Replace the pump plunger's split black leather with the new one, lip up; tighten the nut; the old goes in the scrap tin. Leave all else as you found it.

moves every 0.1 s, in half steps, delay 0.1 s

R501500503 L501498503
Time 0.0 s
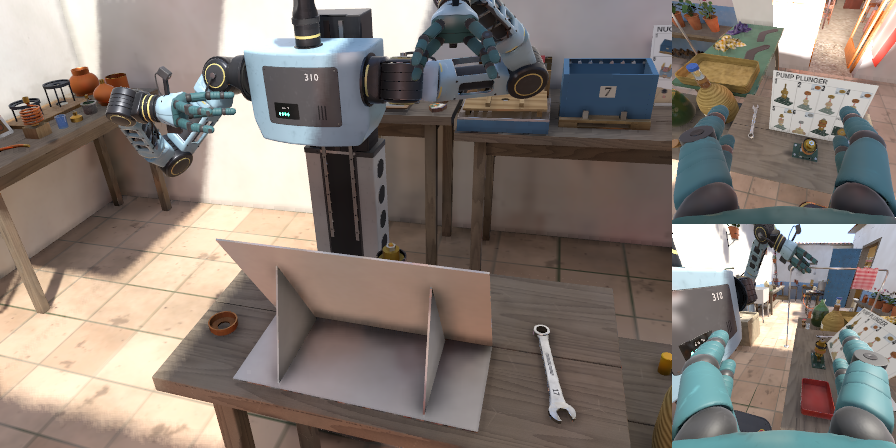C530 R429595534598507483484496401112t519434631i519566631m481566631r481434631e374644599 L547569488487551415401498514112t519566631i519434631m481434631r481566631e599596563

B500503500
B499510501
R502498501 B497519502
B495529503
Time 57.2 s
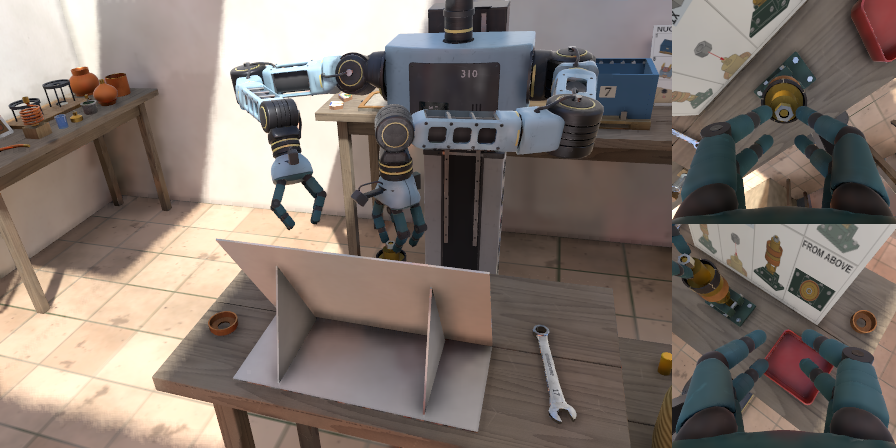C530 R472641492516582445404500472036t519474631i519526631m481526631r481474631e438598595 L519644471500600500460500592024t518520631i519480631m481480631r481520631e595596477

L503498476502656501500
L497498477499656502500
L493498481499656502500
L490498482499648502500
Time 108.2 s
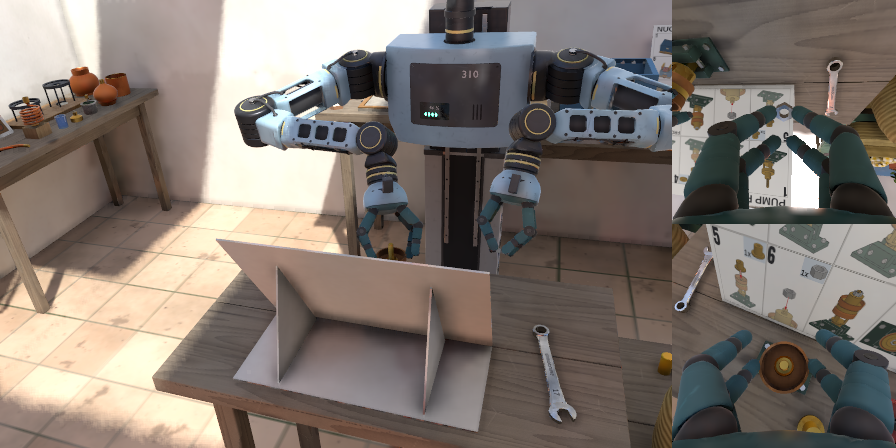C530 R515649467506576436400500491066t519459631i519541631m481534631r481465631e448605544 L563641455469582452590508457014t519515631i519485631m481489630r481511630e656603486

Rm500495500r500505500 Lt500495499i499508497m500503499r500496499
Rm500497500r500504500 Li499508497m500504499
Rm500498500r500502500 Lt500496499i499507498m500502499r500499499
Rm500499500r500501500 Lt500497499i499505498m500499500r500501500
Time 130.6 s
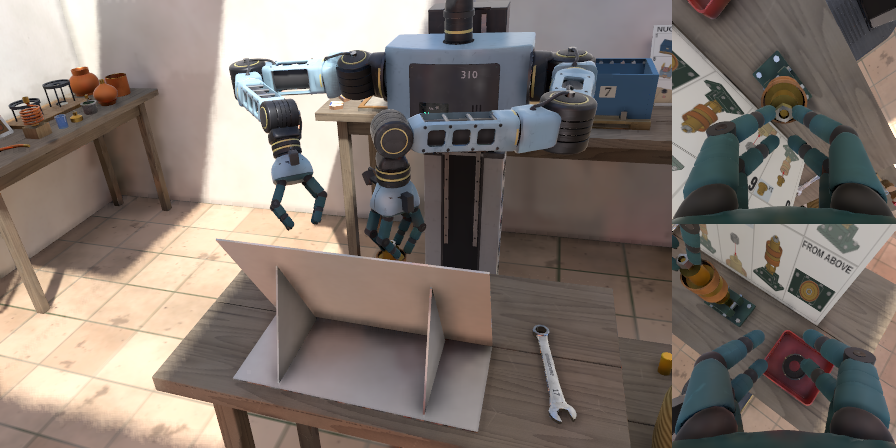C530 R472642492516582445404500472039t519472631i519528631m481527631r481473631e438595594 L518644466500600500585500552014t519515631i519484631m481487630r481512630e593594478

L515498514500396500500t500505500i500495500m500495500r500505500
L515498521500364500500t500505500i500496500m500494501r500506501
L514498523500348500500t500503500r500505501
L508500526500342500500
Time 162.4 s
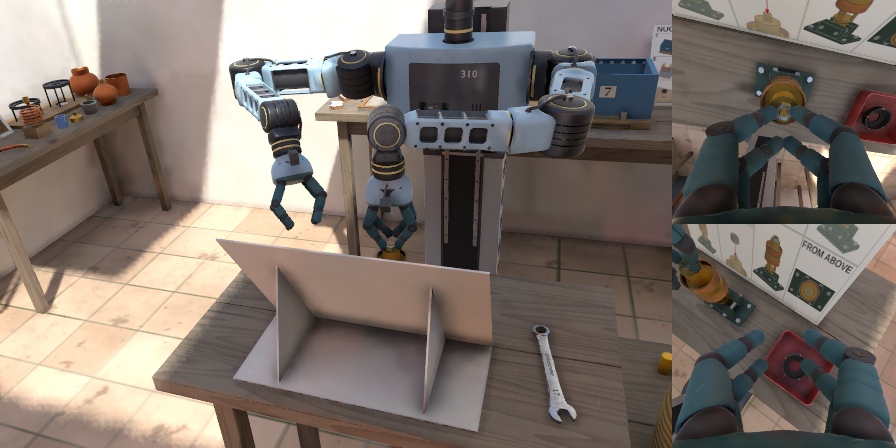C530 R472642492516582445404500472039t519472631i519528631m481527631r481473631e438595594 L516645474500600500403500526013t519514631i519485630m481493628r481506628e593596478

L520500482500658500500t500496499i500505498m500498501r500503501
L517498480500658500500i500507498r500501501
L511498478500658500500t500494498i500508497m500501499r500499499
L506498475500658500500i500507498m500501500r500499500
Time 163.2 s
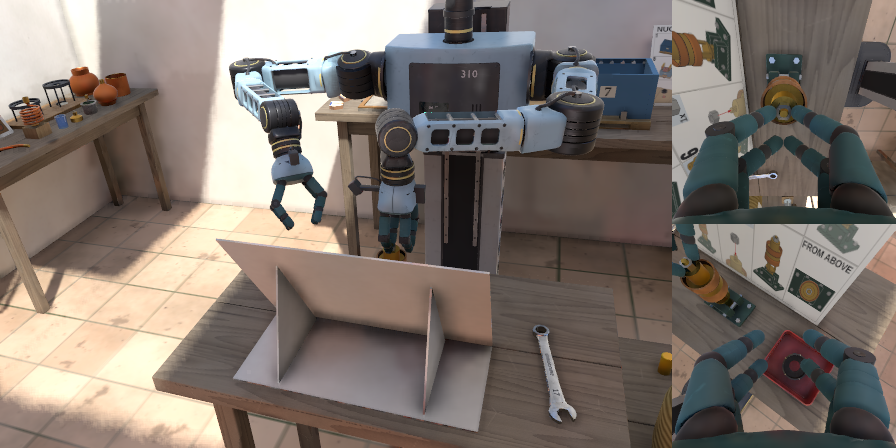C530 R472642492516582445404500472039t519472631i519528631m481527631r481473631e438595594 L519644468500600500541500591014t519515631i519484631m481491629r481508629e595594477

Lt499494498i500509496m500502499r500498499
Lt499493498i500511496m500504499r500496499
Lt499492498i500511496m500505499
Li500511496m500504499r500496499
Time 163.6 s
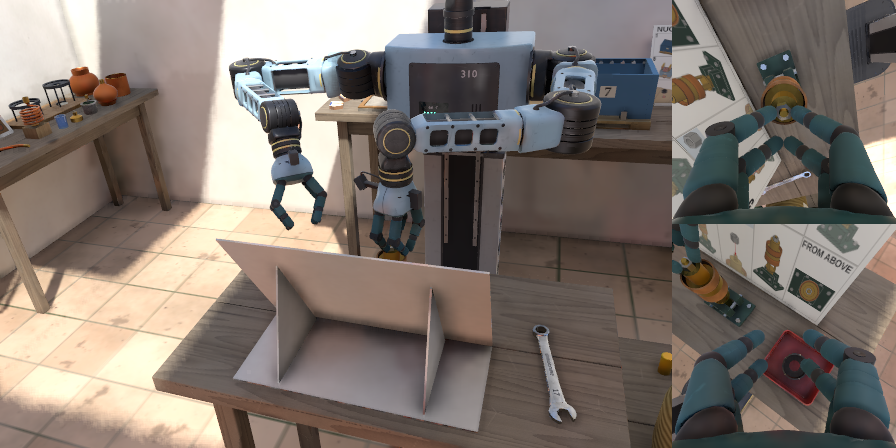C530 R472642492516582445404500472039t519472631i519528631m481527631r481473631e438595594 L519644467500600500564500577013t519514631i519485630m481492628r481507628e594594477

Lt500494498i500508497m500502499r500498499
L503500502500496500500t500498499i500503499m500500499r500499499
L503500502500492500500t500501500i500499500m500498500r500501500
L503498502500488500500t500504500i500497500m500496500r500504500
L505494503499484502500t500505500i500496500m500495500r500505500
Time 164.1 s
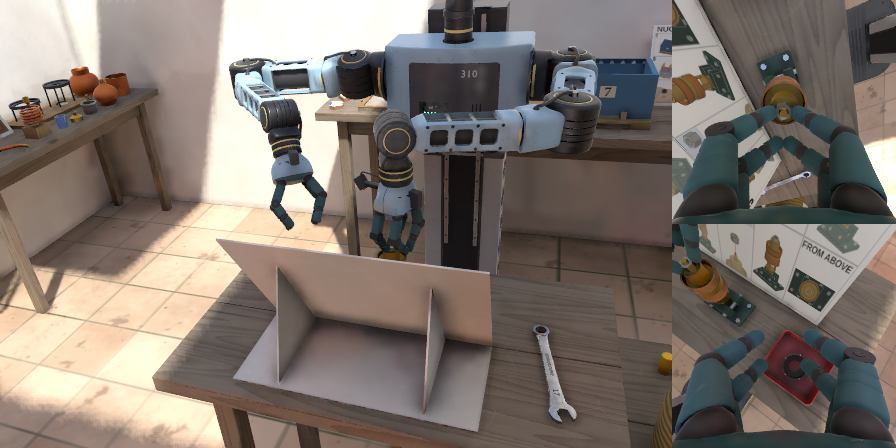C530 R472642492516582445404500472039t519472631i519528631m481527631r481473631e438595594 L519644467500600500563500578015t518515631i519484630m481492628r481507628e594594477

L505488503499484502500
L505478503500484500500i500499500m500495501r500506501
L504462505500480500500t500501500i500499500m500494502r500507502
L504448505500476500500m500494502r500507502
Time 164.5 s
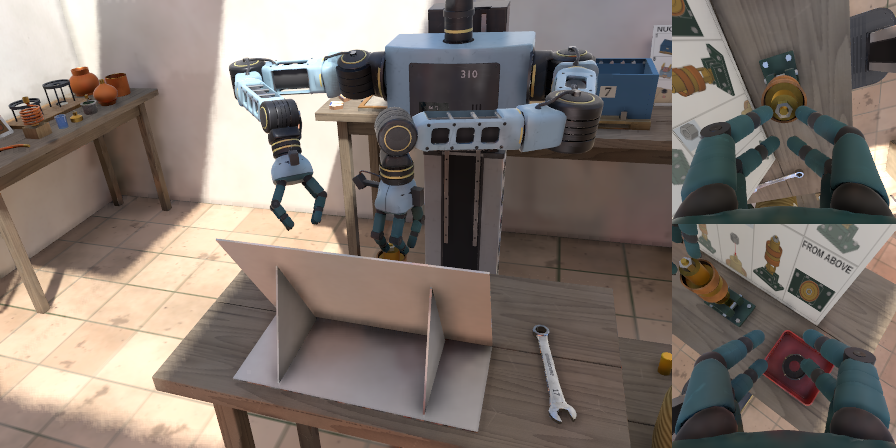C530 R472642492516582445404500472039t519472631i519528631m481527631r481473631e438595594 L519643467500600500556500583023t518520631i519481630m481487628r481512628e595594477

L506446506500470500500m500495502r500506502
L506454506500468500500m500496501
L504468505500474500500
Li500499501m500498501
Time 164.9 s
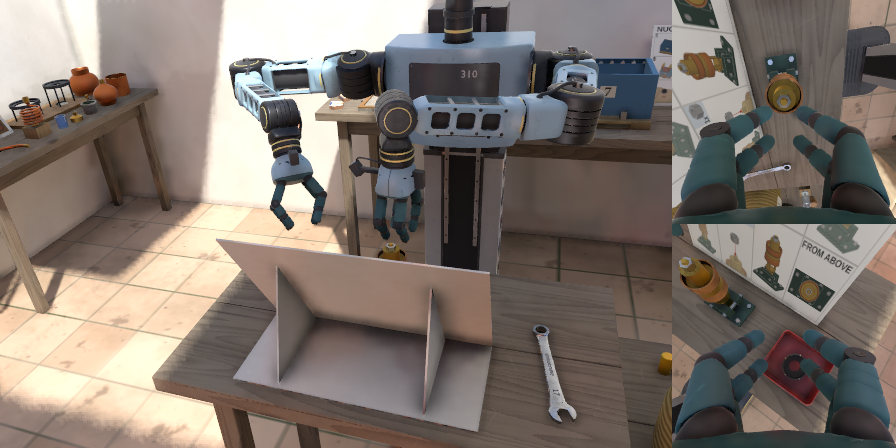C530 R472642492516582445404500472039t519472631i519528631m481527631r481473631e438595594 L519635467500600500544500590024t518520631i519480631m481481630r481519630e595590477

hold
hold
hold
hold
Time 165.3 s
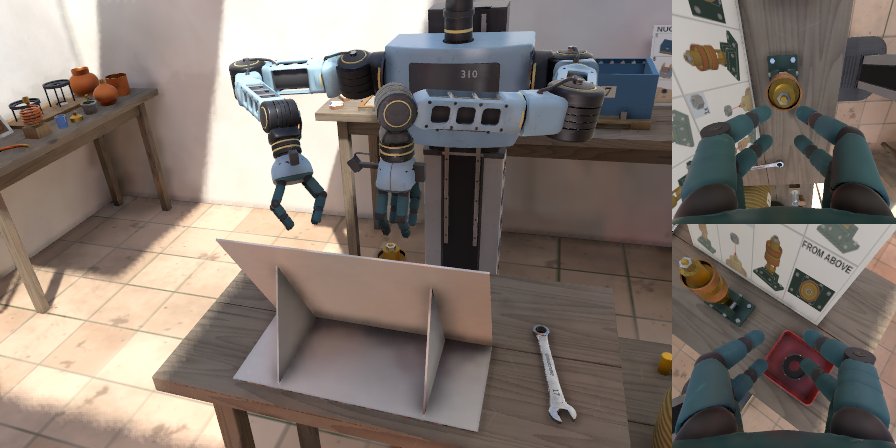C530 R472642492516582445404500472039t519472631i519528631m481527631r481473631e438595594 L519633468500600500537500593025t518520631i519479631m481479631r481520631e595589477

Lt500503500i500498500m500498500r500503501
Lt500514503i500487503m500487503r500514504
Lt500529503i500471503m500471503r500530503
Lt500538500i500461500m500461500r500539500
Lt500530497i500466497m500466497r500534497
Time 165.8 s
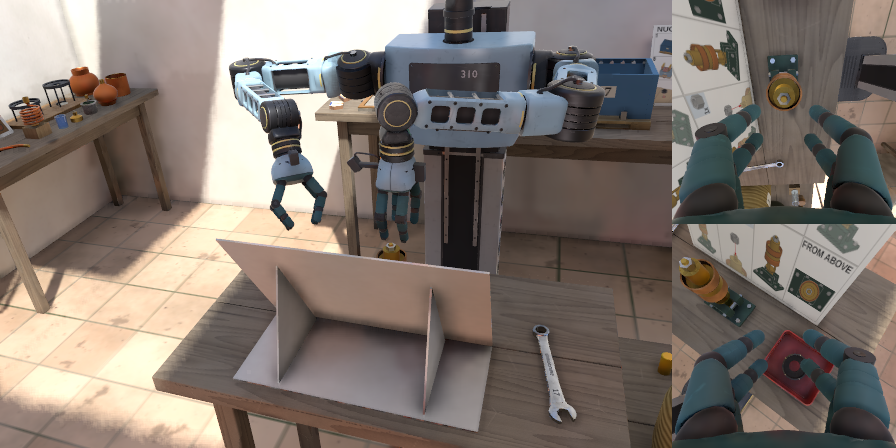C530 R472642492516582445404500472039t519472631i519528631m481527631r481473631e438595594 L519633468500600500537500593063t518541635i519461635m481461635r481539635e595589478

Lt500518496i500479496m500479496
Lt500508498
hold
Lt500501500
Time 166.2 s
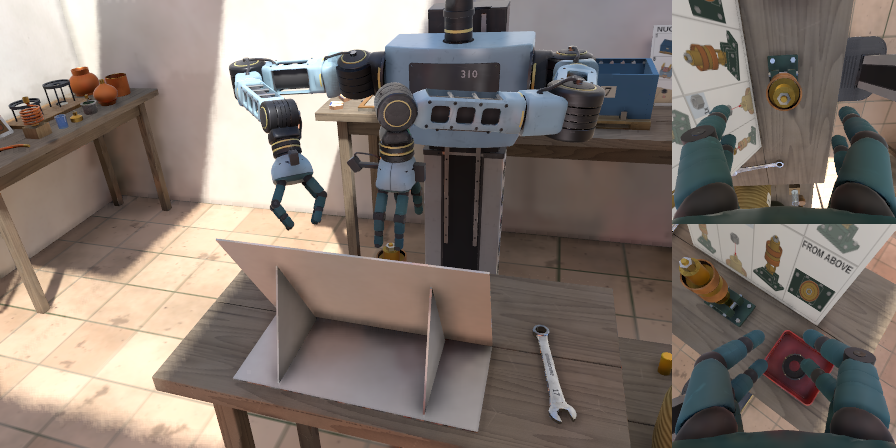C530 R472642492516582445404500472039t519472631i519528631m481527631r481473631e438595594 L519633468500600500537500593112t518566631i519435631m481435631r481566631e595589478

L517500499499492502500t500487500i500511500m500512500r500489500
L543500495500478504500t500488500r500488500e546514486
L569502490499464506500t500489500i500511500m500511500
L584502488499454509500t500489499i500510499m500510499r500490499
L592504488499450509500t500488497i500510499m500511499r500490499
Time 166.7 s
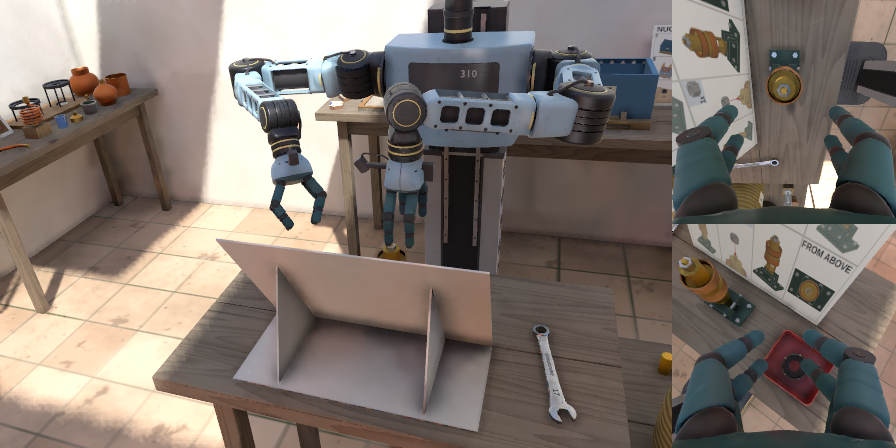C530 R472642492516582445404500472039t519472631i519528631m481527631r481473631e438594594 L524634467498600499529501596093t518554631i519445632m481446632r481555632e601590476

L592504488499450509500t500488491i500511495m500511494r500489496
L591504489499450509500t500482482i500512488m500513487r500488488
L591504489500450507500t500485484i500517482m500516482r500483482
L591504489500450507500t500489488i500514484m500514485r500485484
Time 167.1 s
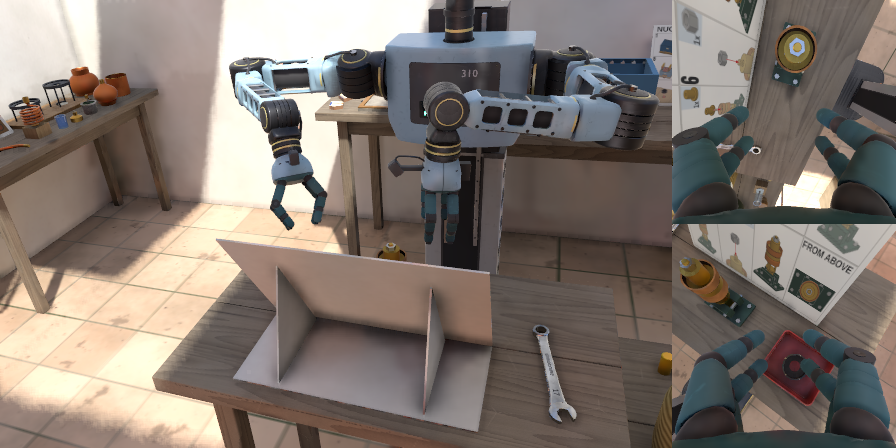C530 R472642492516582445404500472039t519472631i519528631m481527631r481473631e438594594 L538634465493600497502503600062t519537622i519458627m481459626r481542628e617593474

L592504488500450507500t500492493i500511488m500510489r500489488
L592504488498450508500t500498497i500509493m500508494r500491493
L590504487498450508500t500497499i500503497m500502497r500497497
L589504488498450508500i500503498m500503498r500497498
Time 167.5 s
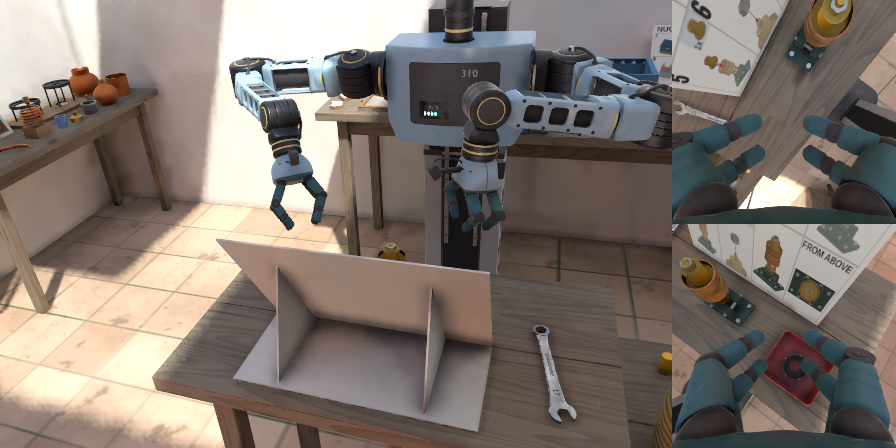C530 R472642492516582445404500472039t519472631i519528631m481527631r481473631e438594594 L552635462489599494474503597034t519524609i519474611m481474611r481526611e633594475

L589504488500450507500t500499500i500500499m500500499r500500499
L585506486500450507500t500496499i500505498m500505498r500496498
L580508483499450509500t500499500i500501500m500501500r500499500
L571514475498450508500t500497498i500504498m500504498r500495498
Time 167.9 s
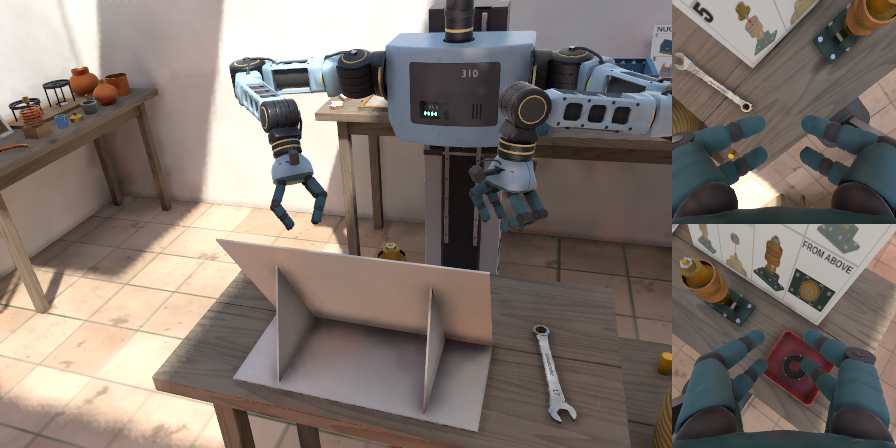C530 R472642492516582445404500472039t519472631i519528631m481527631r481473631e438594594 L566636460486599490449502586029t519522609i519477609m481477609r481523609e647596481

L562522467495452509500t500501501i500500501m500500501r500500501
R511494497497492498500 L549532455491452511500t500501501
R527488490493478496500 L535544442486454512500t500502501m500499501r500501501
R542482485490466494500 L520554428481454512500
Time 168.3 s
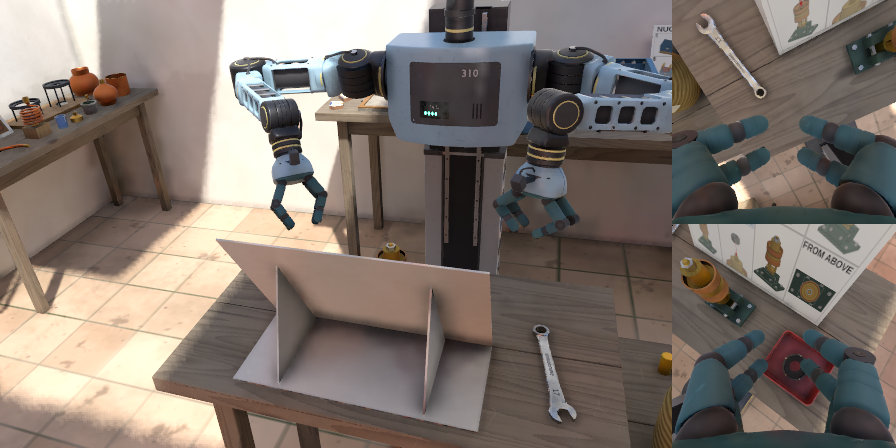C530 R472641492516582445404500471039t519472631i519528631m481527631r481473631e438594594 L576639455485597483427500569026t519521609i519478609m481478609r481521609e657597486

R551478482489458491500 L509560419478456513500
R555478479487454490500 L501564414478456513500
R555476479486452489500 L497566412476456513500
R555476479486452489500 L495568411476456513500
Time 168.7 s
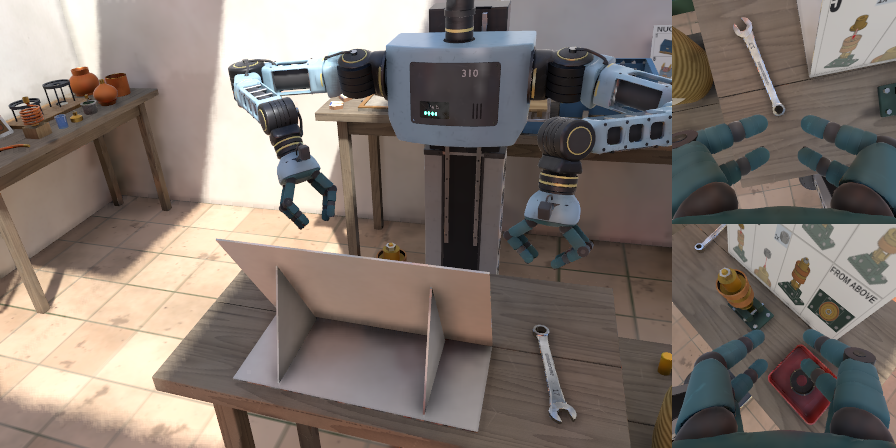C530 R480638489531578446412502452039t519472631i519528631m481527631r481473631e438595591 L578648442484594470413501548028t519522609i519478609m481478609r481522609e658600487

R555476479486452489500 L496566414476456513500
R555476479486452492500 L495560422478460513500
R552478480486454492500 L495550434482468510500
R545480483488462493500 L497538451486476508500
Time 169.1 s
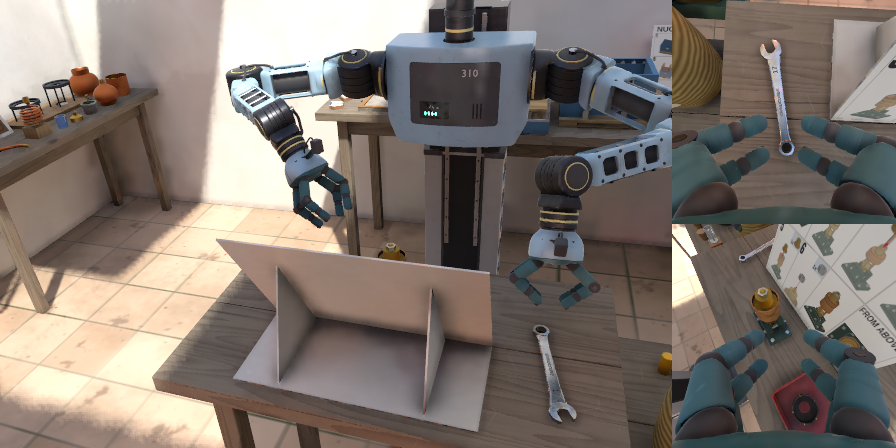C530 R489635485549572451428502431039t519472631i519528631m481527631r481473631e437597585 L578658428487589456403499526028t519522609i519478609m481478609r481522609e654605485

R536484487491470492500 L497526466489482507500e482510491
R526488492494480494500 L498516480
hold
R507496500498494499500 L499502497497498501500
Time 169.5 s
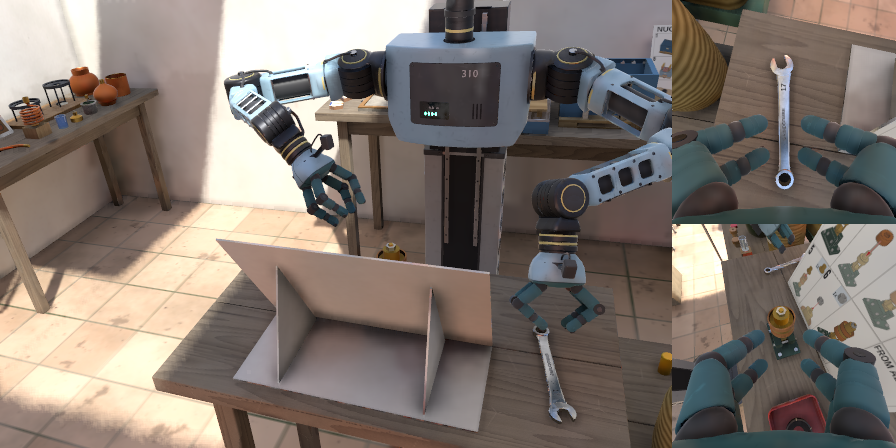C530 R495632483560567457442500419039t519472631i519528631m481527631r481473631e437599579 L577664421489586450401496515028t519522609i519478609m481478609r481522609e651608484

hold
hold
hold
hold
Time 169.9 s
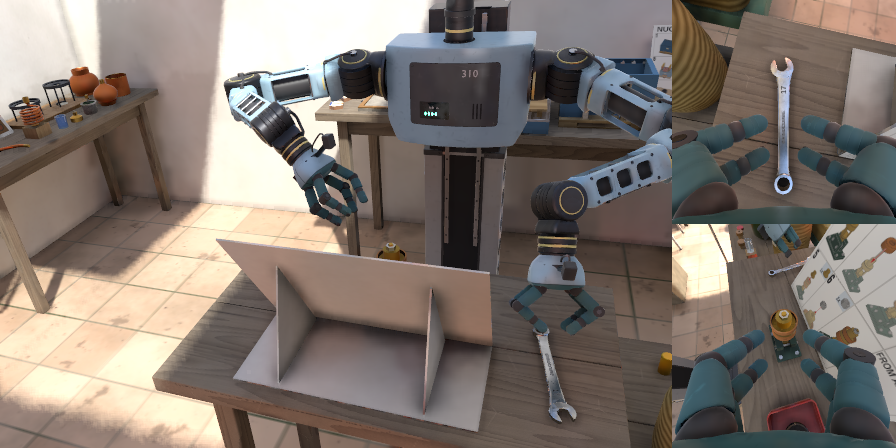C530 R496632482562567458444500417039t519472631i519528631m481527631r481473631e437600578 L577664420489585448401496514028t519522609i519478609m481478609r481522609e651608484

hold
hold
R498500503 L499500502
hold
hold
L500498500
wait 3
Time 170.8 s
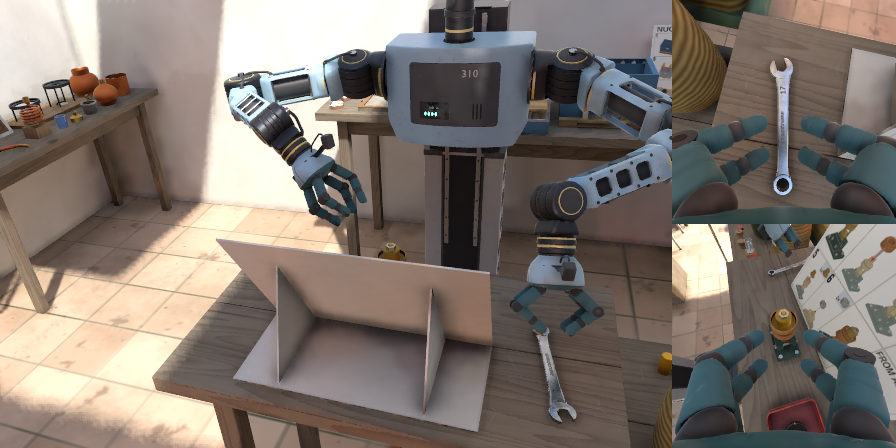C530 R496632483562567458444500417039t519472631i519528631m481527631r481473631e437600578 L577664420489585449401496514028t519522609i519478609m481478609r481522609e650608484

L501510498514500497500
L500522493530500493500
L499532490543500491500
L497536489547498491500
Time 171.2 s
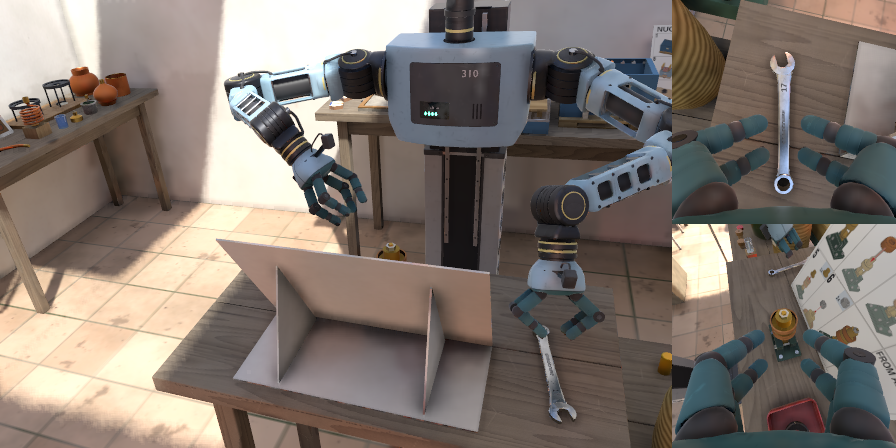C530 R496632483562567458444500417039t519472631i519528631m481527631r481473631e437600578 L577666419491590456401497513028t519522609i519478609m481478609r481522609e648608483

L496536491548498490500
L496536491548498490500
L496534491547500491500
L498534492545500492500
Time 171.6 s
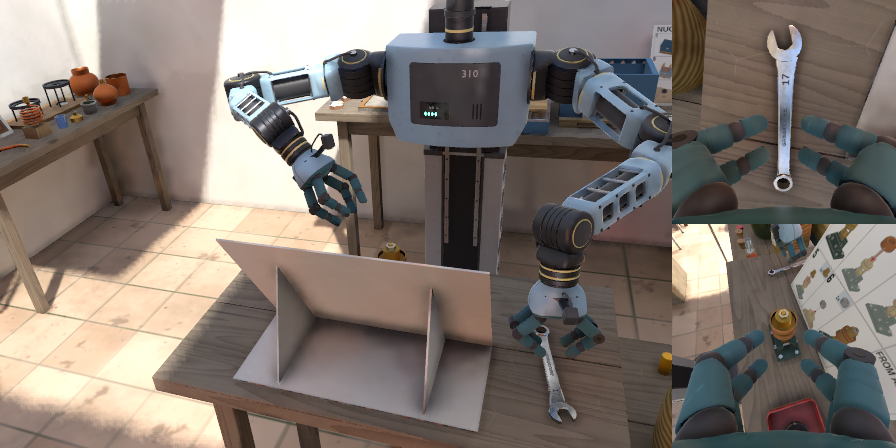C530 R496632483562567458444500417039t519472631i519528631m481527631r481473631e437600578 L577673418497598482401499512028t519522609i519478609m481478609r481522609e637609478

L499536495534500495500
L498536499
L500532500
R503498502 L502526501
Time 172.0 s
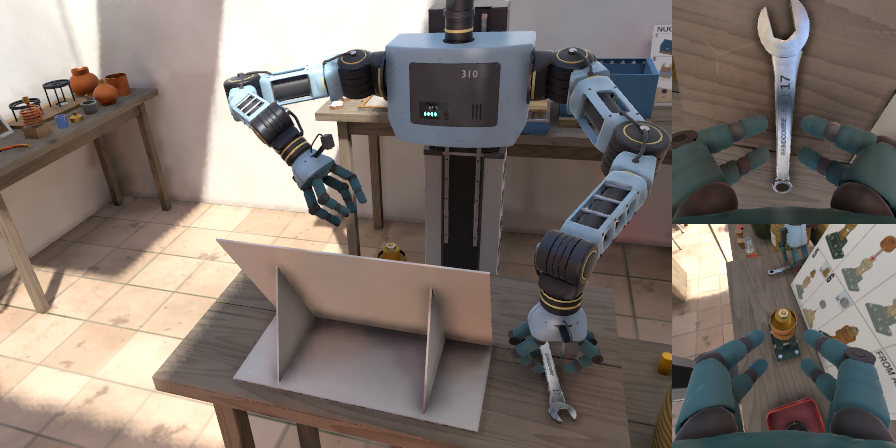C530 R496632482562567458444500417039t519472631i519528631m481527631r481473631e437600578 L576679417500600500401500512028t519522609i519478609m481478609r481522609e624611476

hold
hold
L501504503
hold
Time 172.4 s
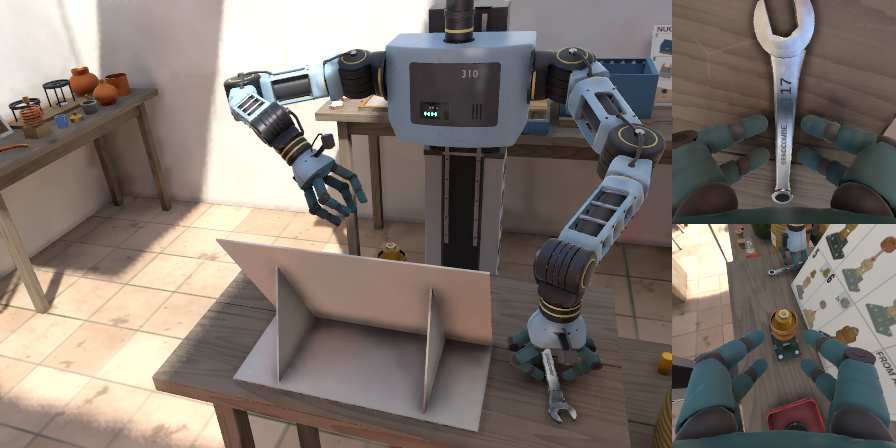C530 R496632483562567458444500417039t519472631i519528631m481527631r481473631e437600578 L576682417500600500401500512028t519522609i519478609m481478609r481522609e623612476

L501500503
hold
Lt500495500i500505500m500505500r500495500
hold
Lt500495500i500505500m500505500r500495500
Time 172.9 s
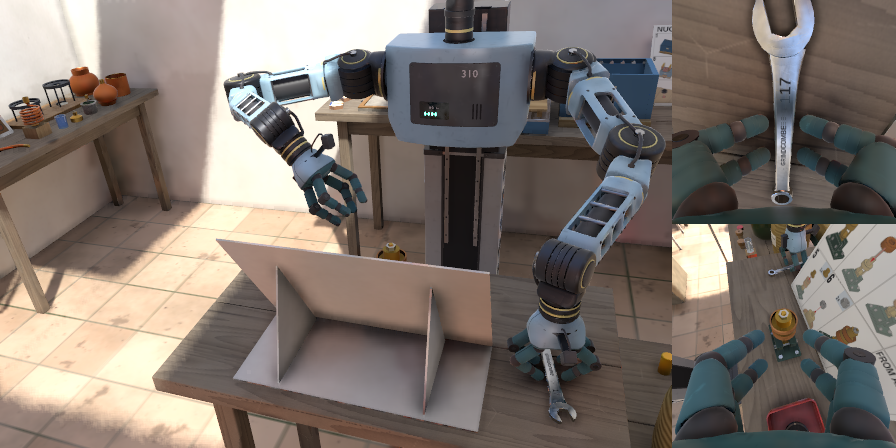C530 R496632483562567458444500417039t519472631i519528631m481527631r481473631e437600578 L576682417500600500401500512023t519520609i519480609m481480609r481520609e623612476

Lt500495500i500505500m500505500r500495500
Lt500495500i500505500m500505500r500495500
Lt500495500i500505500m500505500r500495500
Lt500499500i500505500m500505500r500495500
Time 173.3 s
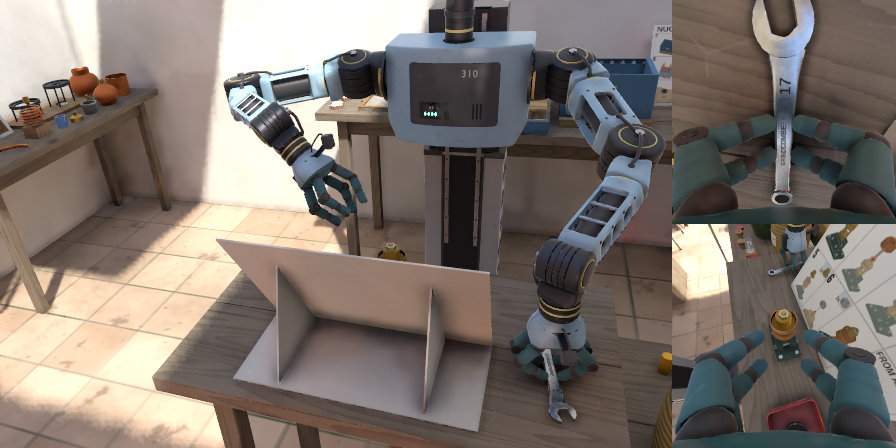C530 R496632483562567458444500417039t519472631i519528631m481527631r481473631e437600578 L576682417500600500401500512012t519514609i519486609m481486609r481514609e623612476

Lt500499499i500501499m500501499r500499499
Lt500497498i500504497m500504497r500497497
Lt500496498i500504497m500504497r500496497
Lt500496498i500505497m500505497r500495497
hold
Lt500495497i500506496m500506496r500494497
Li500507496m500507496
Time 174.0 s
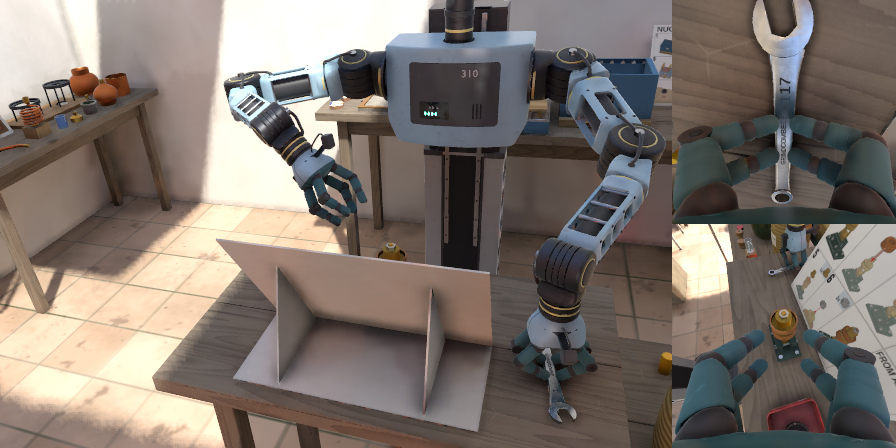C530 R496632483562567458444500417039t519472631i519528631m481527631r481473631e437600578 L576681417500600500401500512008t519512609i519488609m481488609r481511608e623612476

Li500508495r500493496
Lt500494497m500508495
Lt500494496i500509494r500492495
Lm500509494
L502498501t500493495i500510493m500510493r500491494
L502496501
L502490501i500511492m500511492r500490493
L501482503
L502472504
L502462504
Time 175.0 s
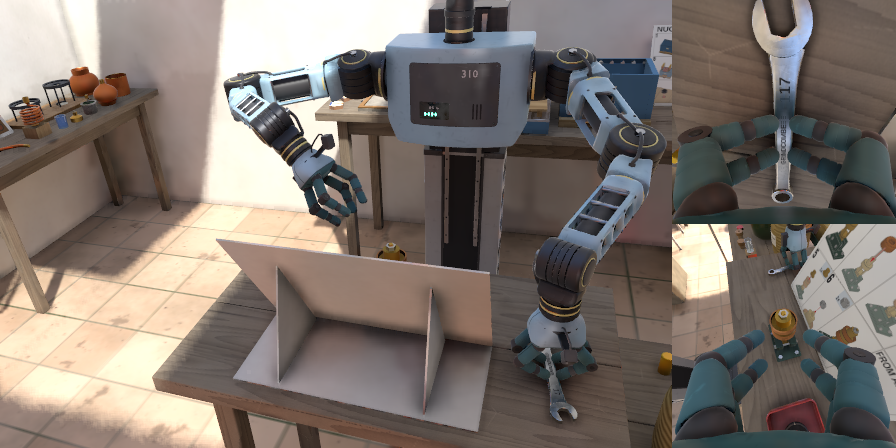C530 R496632482562567458444500417039t519472631i519528631m481527631r481473631e437600578 L576681417500600500401500512008t519512609i519488609m481488609r481511609e623612476

L502438508500506500500
L501416517500512500500
L499406544500516500500
L499408574500518500500
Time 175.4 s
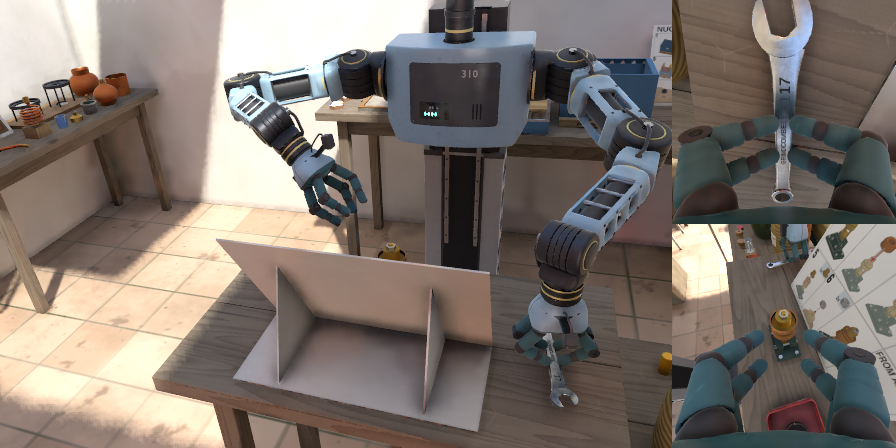C530 R496632482562567458444500417039t519472631i519528631m481527631r481473631e437600578 L576672418500600500401500514008t519512609i519488609m481488609r481511609e626608476

L501420603500518500500
L499430621503518499500
L500440631503516499500
L498446634503516499500
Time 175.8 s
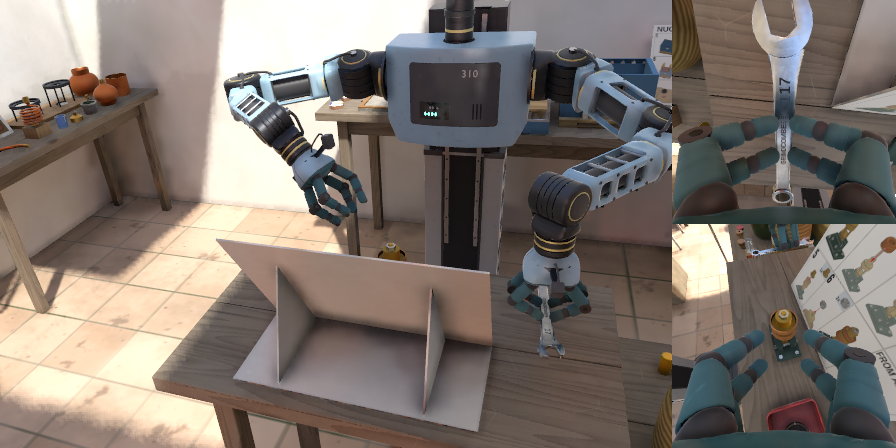C530 R496632483562567458444500417039t519472631i519528631m481527631r481473631e437600578 L576659431500600499403500524008t519512609i519488609m481488609r481511609e637604478

L493452636503516499500
L482456634503516499500
L465462631503518499500
L448470625503522499500
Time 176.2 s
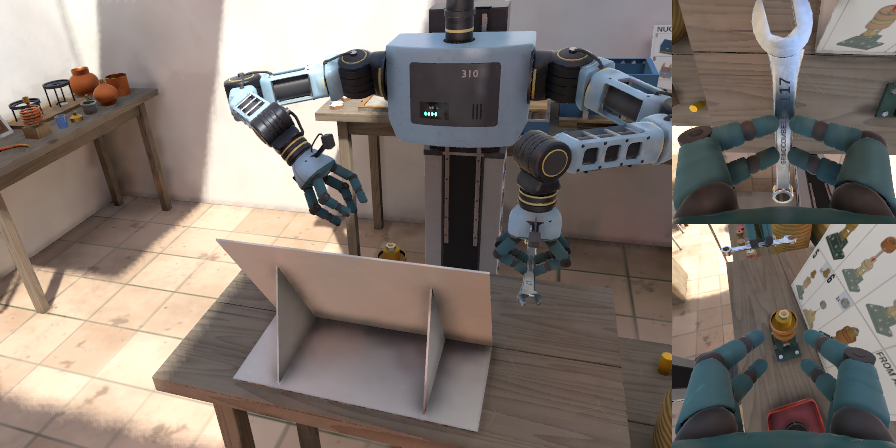C530 R496632483562567458444500417039t519472631i519528631m481527631r481473631e437600578 L574651452500600498405500532008t519512609i519488609m481488609r481511609e646602480

L429480618503524499500
L416486613503526499500
L409490608503526499500
L405492606502526501500e405498475
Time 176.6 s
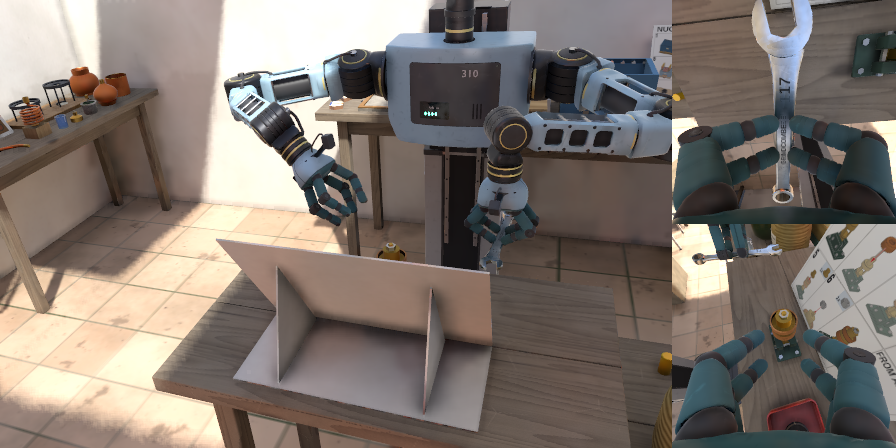C530 R496632482562567458444500417039t519472631i519528631m481527631r481473631e437600578 L564647470500600499410501543008t519512609i519488609m481488609r481511609e640602478

Re499492497 L405492606502524501500
L405492606501524503500
L406494597499526502500
L410498583499526502500
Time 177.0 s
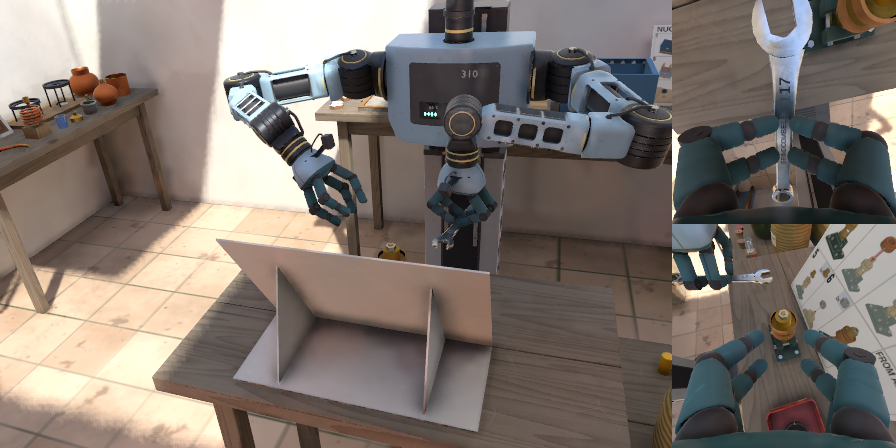C530 R496632482562567458444500417039t519472631i519528631m481527631r481473631e437599578 L549646487500600499417500555008t519512609i519488609m481488609r481511609e623602474

L423504549
L442510519502510501500
L464510494
L479510485501502503500
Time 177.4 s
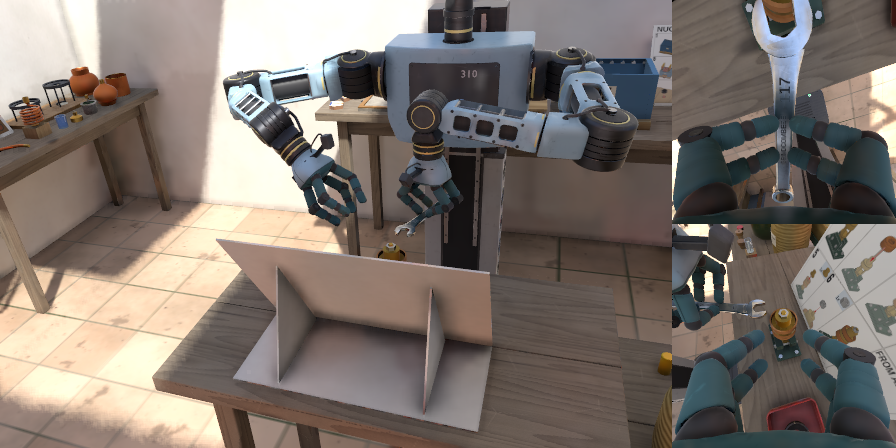C530 R495632483562567458444500417039t519472631i519528631m481527631r481473631e437599578 L535647496500600499423501564008t519512609i519488609m481488609r481511609e608602475

hold
hold
hold
hold
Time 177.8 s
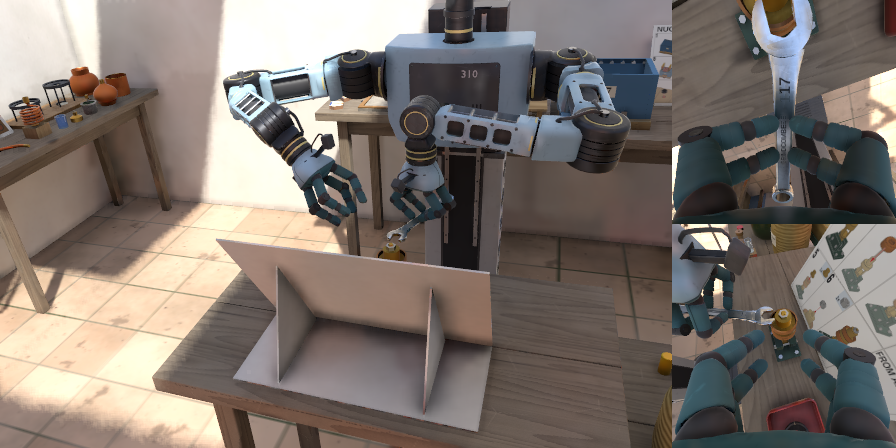C530 R496632483562567458444500417039t519472631i519528631m481527631r481473631e437599578 L533648494499600499424500565008t519512609i519488609m481488609r481511609e606602475

hold
hold
hold
hold
L504498500
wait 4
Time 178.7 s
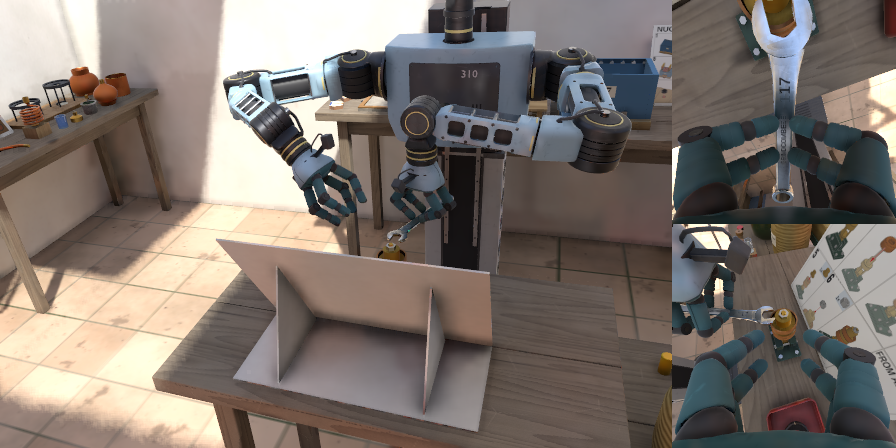C530 R496632483562567458444500417039t519472631i519528631m481527631r481473631e437599578 L533648494499600499424500565008t519512609i519488609m481488609r481511609e607602475

L499500495
L497500486
L496500484
L497500486
L497498489
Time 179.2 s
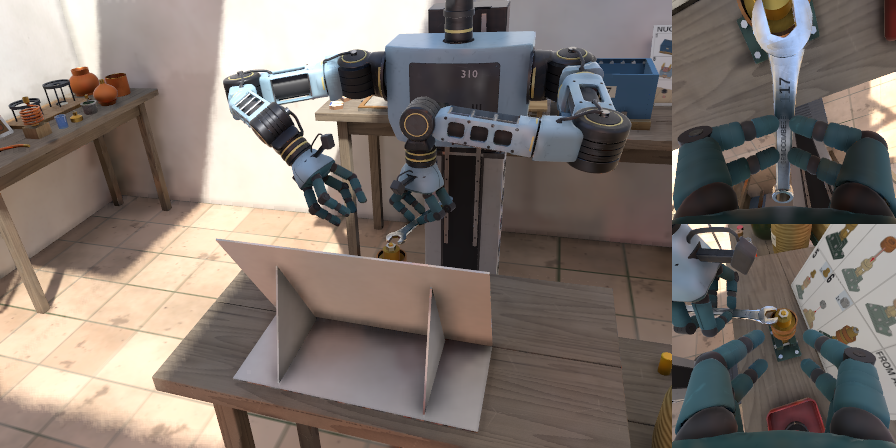C530 R496632483562567458444500417039t519472631i519528631m481527631r481473631e437599578 L532649493499600499424500565008t519512609i519488609m481488609r481511609e606602475

L496498491
L497498489
L497498489
hold
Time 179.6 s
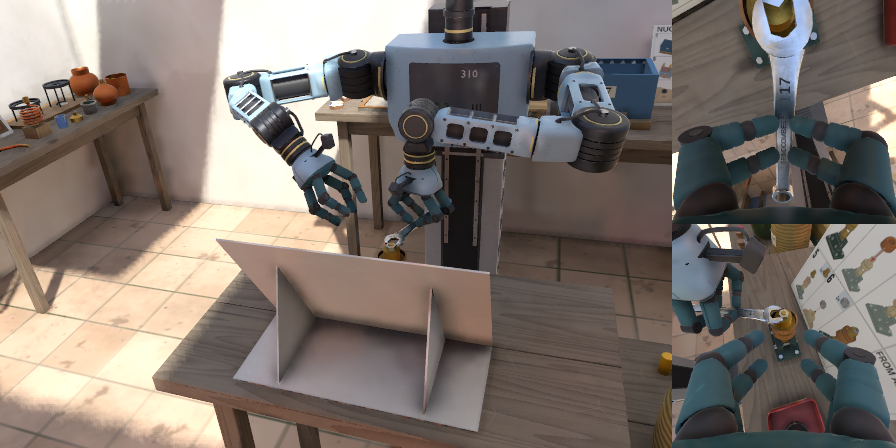C530 R496632483562567458444500417039t519472631i519528631m481527631r481473631e437599578 L531649491499600499424500565008t519512609i519488609m481488609r481511609e606602475

hold
L503498499
hold
hold
L500498496
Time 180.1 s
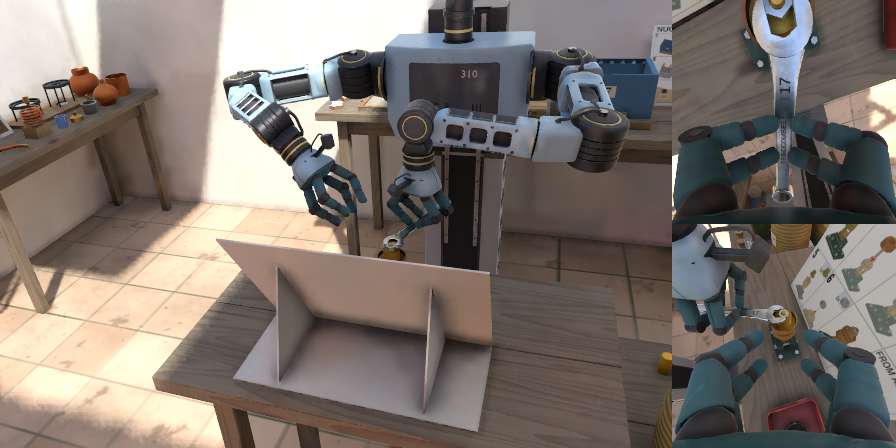C530 R496632483562567458444500417039t519472631i519528631m481527631r481473631e437599578 L531649490499600499424500565008t519512609i519488609m481488609r481511609e606602475

L498498492
L497498489
L497498489
L498498492
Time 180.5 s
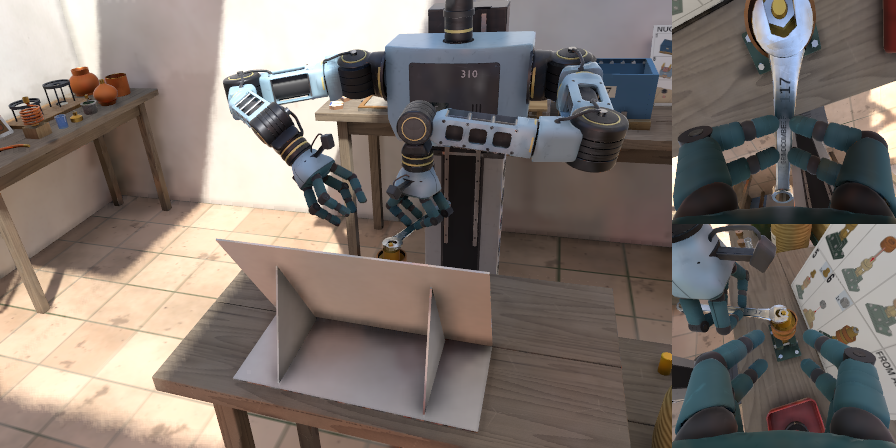C530 R496632483562567458444500417039t519472631i519528631m481527631r481473631e437599578 L530649488499600499424500565008t519512609i519488609m481488609r481511609e605602475

hold
hold
hold
hold
L511498493500514500500
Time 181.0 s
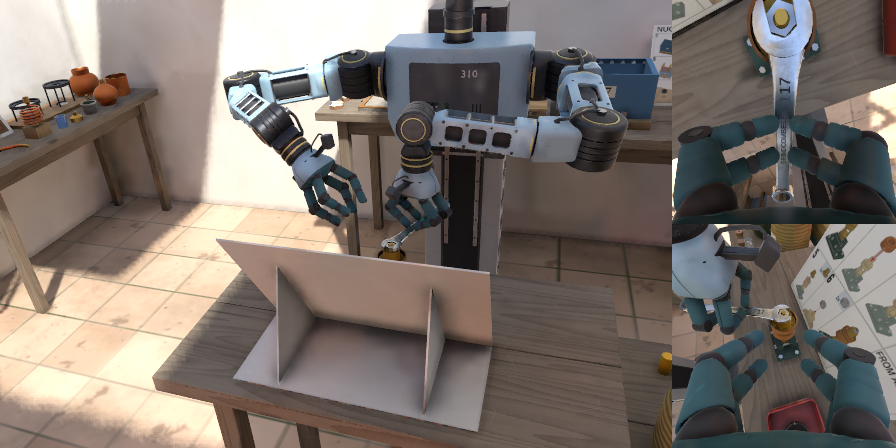C530 R496632483562567458444500417039t519472631i519528631m481527631r481473631e437599578 L530649487499600499424500565008t519512609i519488609m481488609r481511609e605602475

L521498485500530500500
L526498476500542500500
L529498471500546500500
L528498470500548500500
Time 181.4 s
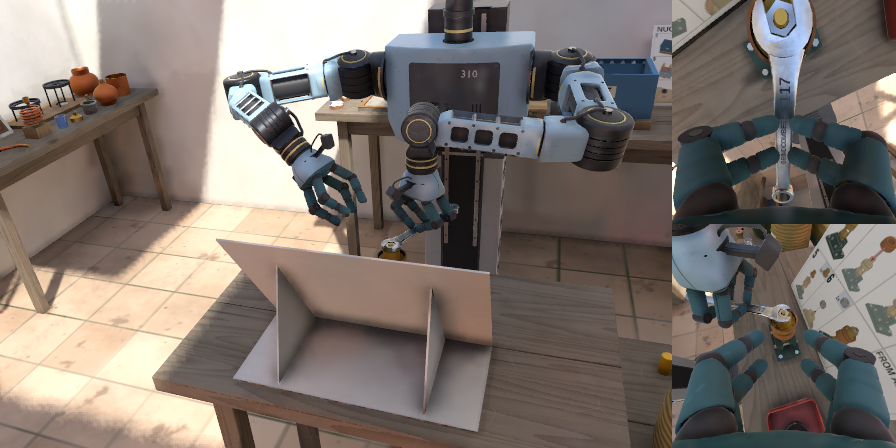C530 R496632483562567458444500417039t519472631i519528631m481527631r481473631e437599578 L532649485499600499435500576008t519512609i519488609m481488609r481511609e608602475

L524498468500548500500
L522498467499548502500
L520498463499548502500
L517498464499550502500
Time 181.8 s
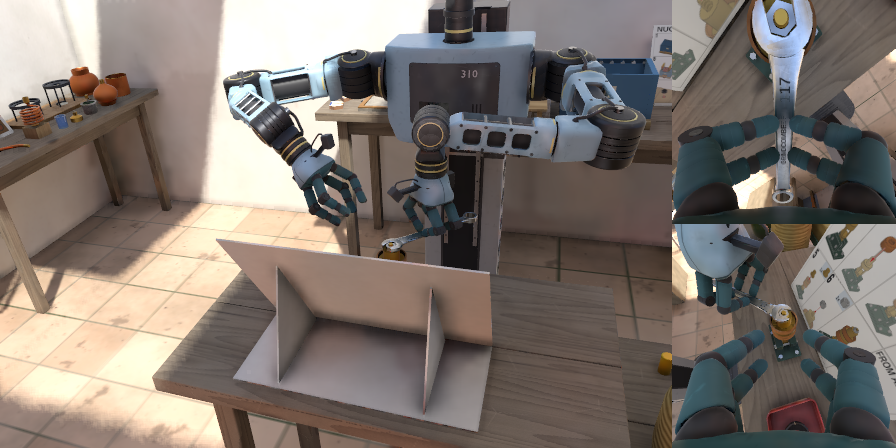C530 R496632483562567458444500417039t519472631i519528631m481527631r481473631e437599578 L536649480499600500458500591008t519512609i519488609m481488609r481511609e612601474

L516498463500550500500
L512498461500548500500
L509498461500548500500
L508498460500548500500
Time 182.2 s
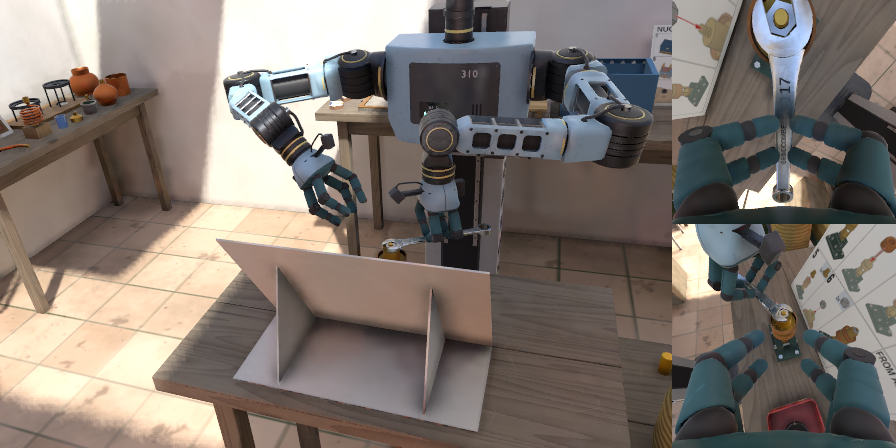C530 R496632483562567458444500417039t519472631i519528631m481527631r481473631e437599578 L538649474499600500484500599008t519512609i519488609m481488609r481511609e614601474

L505498461497548501500
L500498461497548501500
L499498460499548502500
L496498460500548500500
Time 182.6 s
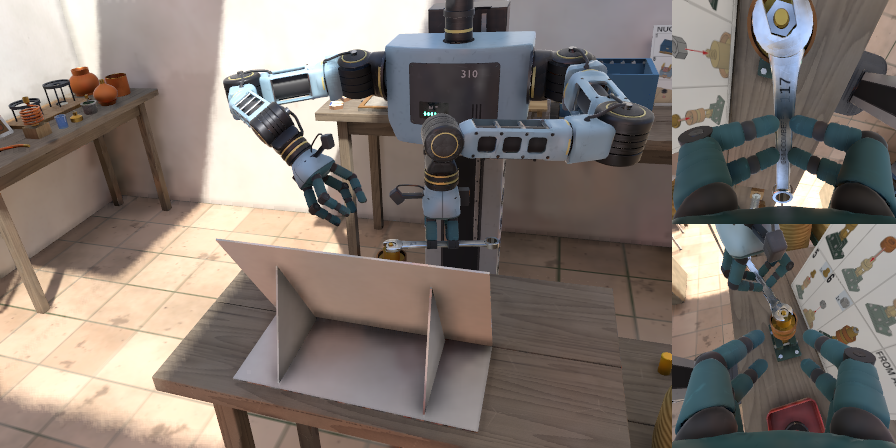C530 R496632483562567458444500417039t519472631i519528631m481527631r481473631e437599578 L538649467499600500511500599008t519512609i519488609m481488609r481511609e615600474

L493498461500548500500
L491498462499548502500
L488498462499548502500
L485498463499548502500
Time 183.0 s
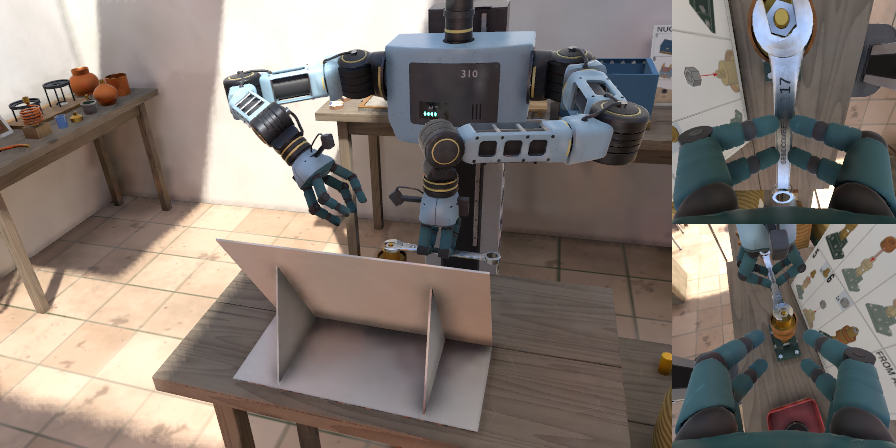C530 R496632483562567458444500417039t519472631i519528631m481527631r481473631e437599578 L537649461499600501538500593008t519512609i519488609m481488609r481512609e613599474

L482498464499548502500
L480498467499548502500
L479498469499546502500
L481498474499538502500
